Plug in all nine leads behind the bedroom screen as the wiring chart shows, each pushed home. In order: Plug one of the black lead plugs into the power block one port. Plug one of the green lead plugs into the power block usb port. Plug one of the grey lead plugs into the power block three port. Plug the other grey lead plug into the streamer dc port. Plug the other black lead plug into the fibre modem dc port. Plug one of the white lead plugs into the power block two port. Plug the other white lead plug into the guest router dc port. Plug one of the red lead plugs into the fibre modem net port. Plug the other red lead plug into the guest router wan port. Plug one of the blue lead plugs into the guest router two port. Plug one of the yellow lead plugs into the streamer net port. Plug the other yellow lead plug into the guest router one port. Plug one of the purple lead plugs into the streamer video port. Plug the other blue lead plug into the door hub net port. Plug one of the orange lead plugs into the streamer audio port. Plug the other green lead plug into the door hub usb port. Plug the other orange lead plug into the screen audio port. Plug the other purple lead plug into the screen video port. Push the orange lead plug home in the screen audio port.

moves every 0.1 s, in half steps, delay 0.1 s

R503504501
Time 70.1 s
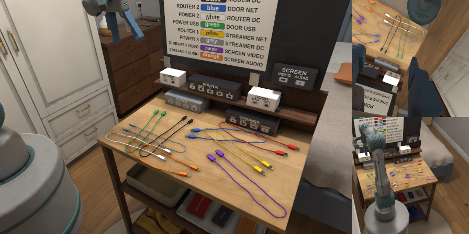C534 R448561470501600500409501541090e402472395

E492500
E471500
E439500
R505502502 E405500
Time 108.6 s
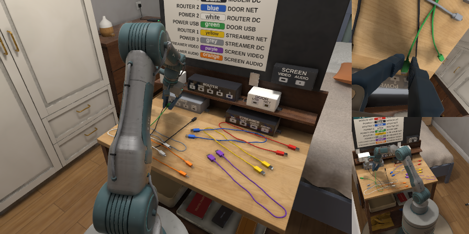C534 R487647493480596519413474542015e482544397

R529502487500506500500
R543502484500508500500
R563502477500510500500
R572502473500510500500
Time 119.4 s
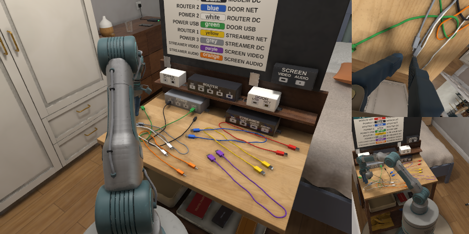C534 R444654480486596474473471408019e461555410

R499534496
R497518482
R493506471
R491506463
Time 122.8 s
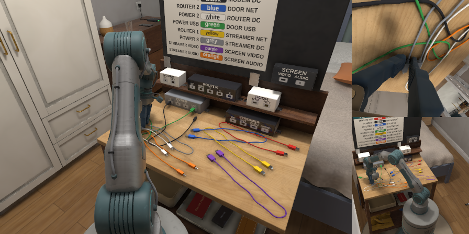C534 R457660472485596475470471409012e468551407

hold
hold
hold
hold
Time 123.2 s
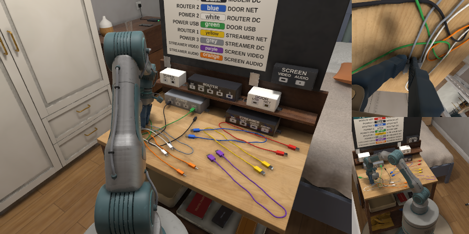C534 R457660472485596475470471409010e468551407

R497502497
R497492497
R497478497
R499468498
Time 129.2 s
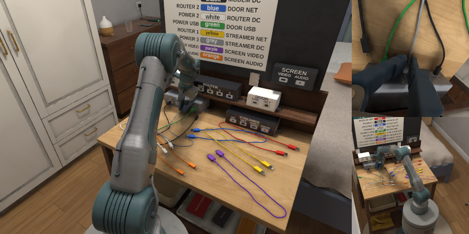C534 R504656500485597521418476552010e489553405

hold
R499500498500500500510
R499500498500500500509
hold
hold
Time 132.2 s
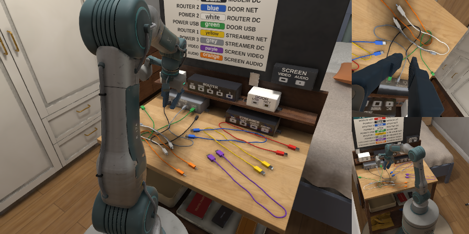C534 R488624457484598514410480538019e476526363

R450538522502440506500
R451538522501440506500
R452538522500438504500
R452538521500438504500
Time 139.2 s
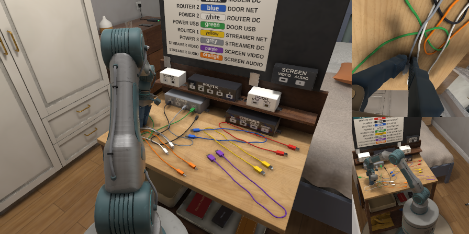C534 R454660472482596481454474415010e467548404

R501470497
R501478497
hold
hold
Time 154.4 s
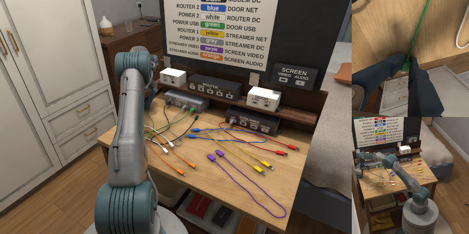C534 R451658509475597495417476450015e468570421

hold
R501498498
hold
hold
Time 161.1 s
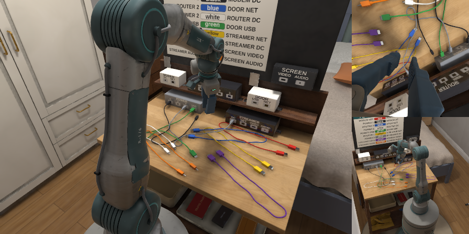C534 R529621447503598520479481596025e482525358

hold
R495514513502490500494
R492528531506476501500
R488546553508460502500
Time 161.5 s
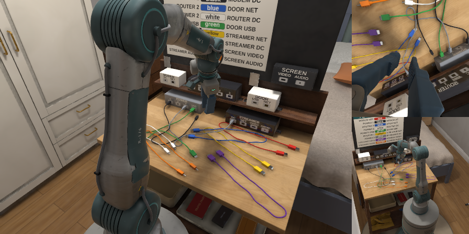C534 R529622448502598520477481595024e483526359

R486554567510448503500
R483564575511442506500
R482566578510440507500
R481566576510440506500
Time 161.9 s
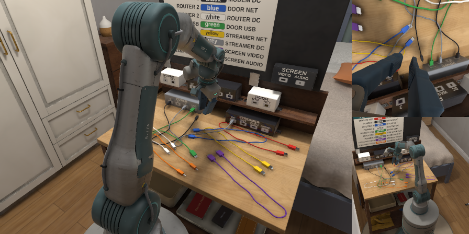C534 R526633461492597525447475581019e489530371

R482564572509442507500
R484556560509450508500
R488548544506460508500
R491532526505474504500
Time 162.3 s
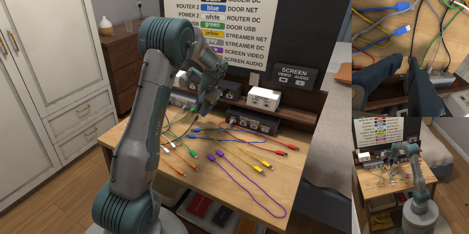C534 R523646476477595523421468552019e497541387

R495520515504484502500
R497510506
R499506503501496502500
hold
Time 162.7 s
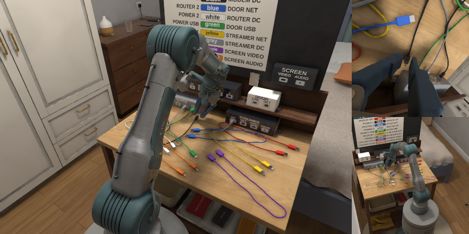C534 R522651480472594522415465540019e500546393

R499504498
hold
hold
hold
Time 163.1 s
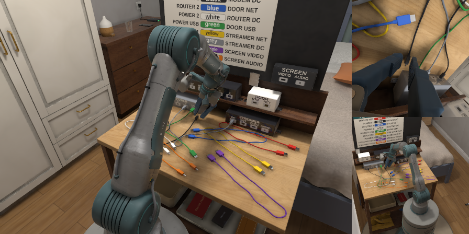C534 R522651480471593521415465539019e500546393

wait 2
R489518505497498495500
R483534511495498489500
R482542509496498491500
R491536504499500494493
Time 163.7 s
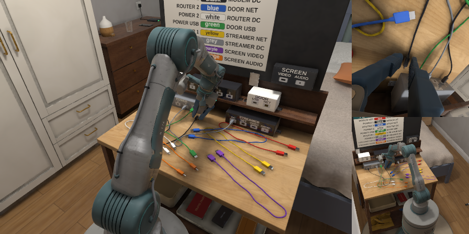C534 R520656482475595519413470539019e499548396

R496528500
R496518500
hold
hold
hold
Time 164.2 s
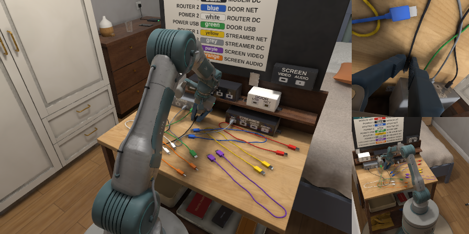C534 R519660483477595519413471539012e499549398

hold
R497506499500500500494
hold
hold
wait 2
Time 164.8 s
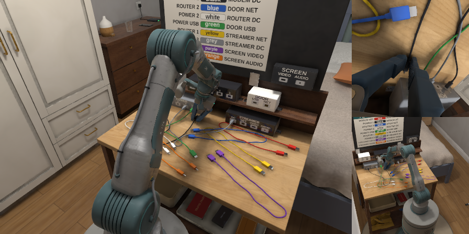C534 R519660483477595518413471539010e499549398

R497498499
R497488499
R497474499
R499468498
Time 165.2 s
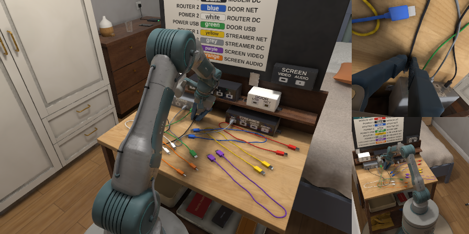C534 R519658483477595519413471540010e499549398

R499478498
hold
hold
hold
R486482509500502500500
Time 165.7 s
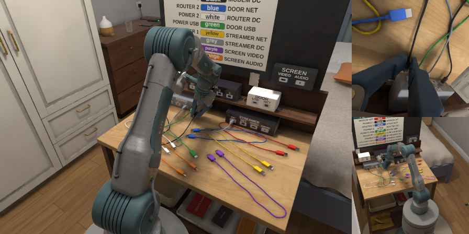C534 R519654483477595519413471539010e498547396

R470462521
R451446535501504497500
R436444545501506497500
R424446554501508497500
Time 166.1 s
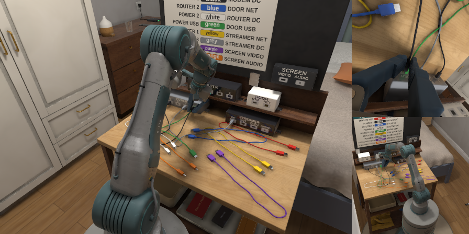C534 R513648487478596519413472541010e494546396

R421452555499508498500
R420456557499506498500
R420458558501506497500
R420458558502506499500
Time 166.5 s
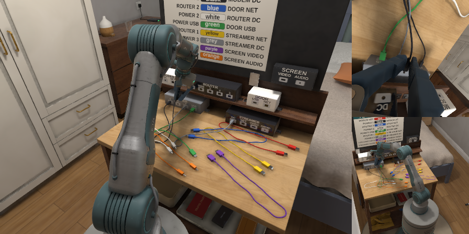C534 R497637499481596519415474546010e486546399

R420458557502506499500
R423462558502506499500
R432472557501506497500
R460492549502504499500
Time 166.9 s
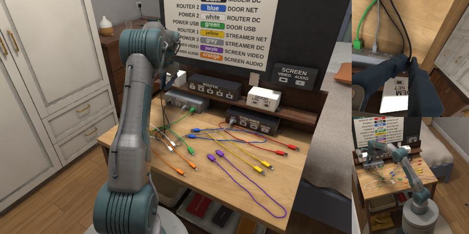C534 R481628511484597520417475550010e478550405

R487512539
R508518526
R511512517
R508504509
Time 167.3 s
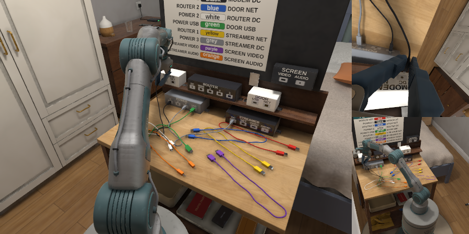C534 R476629520485597521418476551010e476558412

R505502504
R503500501500502500500
hold
hold
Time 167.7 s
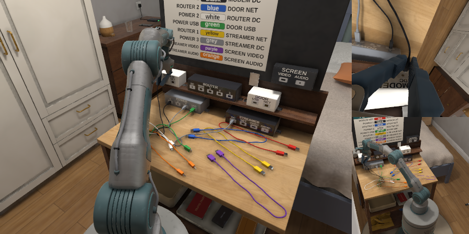C534 R477629522485597521418476552010e477560414

hold
hold
hold
hold
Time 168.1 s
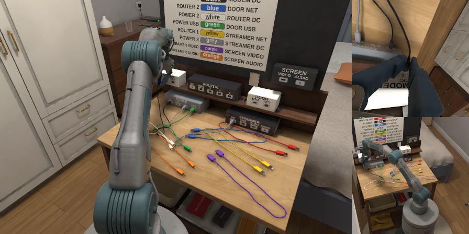C534 R477629522485597521418476552010e477560414

hold
hold
R504500495
hold
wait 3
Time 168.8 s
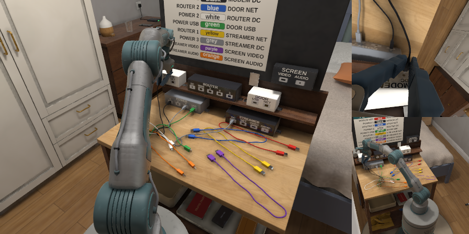C534 R478629522485597521418476552010e477560414

R500500500498500501500
R502498503497500502500
R506500506
R507500507
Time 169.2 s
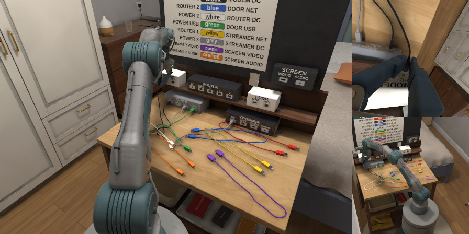C534 R478629522484597520418476552010e477561415

R506500506
R506500506
R507502507
R508502509
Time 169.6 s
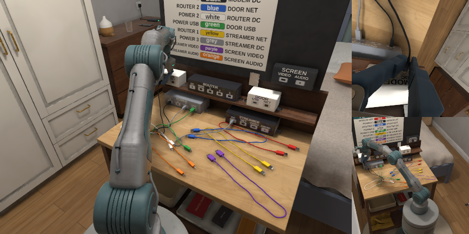C534 R479629524484597519418476553010e478564417

R509502511
R511502512
hold
hold
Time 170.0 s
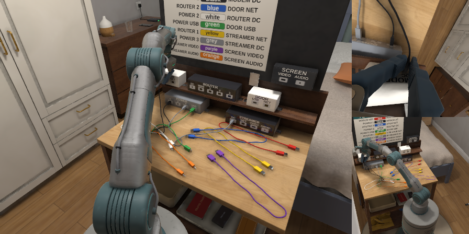C534 R480629525484597519419476553010e479567419

R503502501
R501502497
R499502496
hold
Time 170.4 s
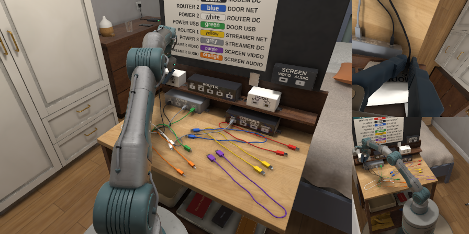C534 R480629525484597519418476553010e479566418

hold
R501502497500500500510
R501502497500500500509
hold
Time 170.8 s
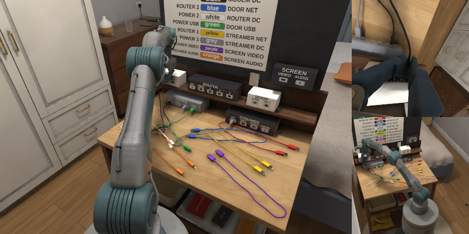C534 R480629525484597520418476552010e479565418

hold
R500496493
R499478484
R494460470
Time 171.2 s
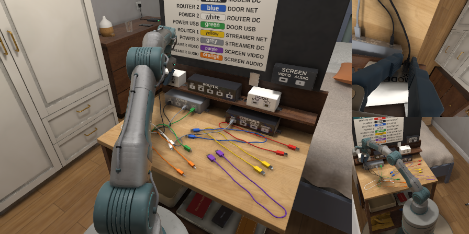C534 R480629525484597519418476552019e478565418

R478456442
R464466418499500498500
R476476400
R501486393
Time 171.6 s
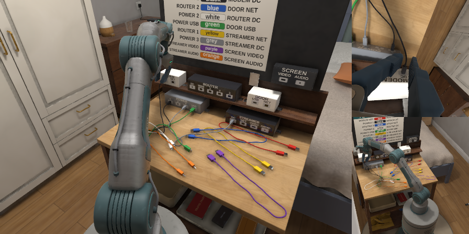C534 R475622515484597520418476552019e476553408

R527496393497500499500
R539500397
R548502400496500498500
R551502401
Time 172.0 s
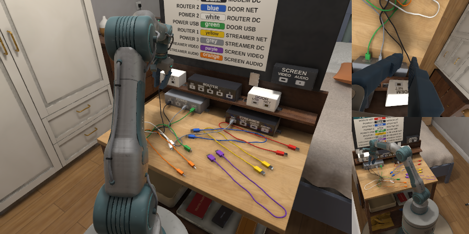C534 R478620494485597519418477553019e476538390

R552502402
R552502402
R551502403496500498500
R551502403
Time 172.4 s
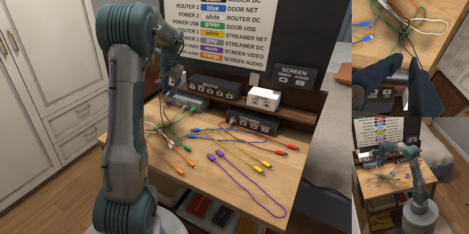C534 R489620474486597518418478553019e478530374

R551504403
R551504403
R547502408498500497500
R544502418
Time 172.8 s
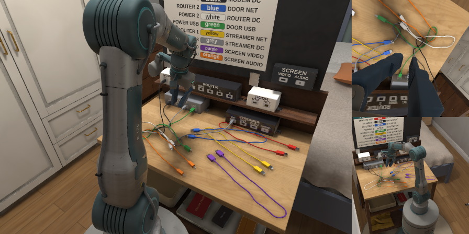C534 R499621454486597518418479553019e478525360

R533502437
R523502456
R512502478
hold
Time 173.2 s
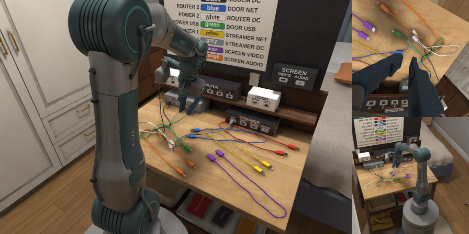C534 R506621441487598517418480553019e476523351

hold
hold
hold
hold
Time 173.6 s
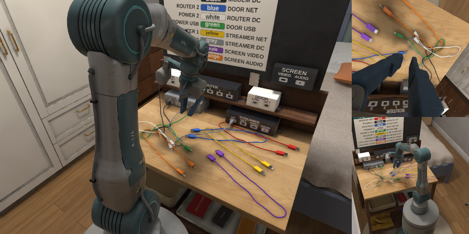C534 R507621440488598517418481553019e476523350

hold
R498502501
hold
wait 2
R484506506500490500497
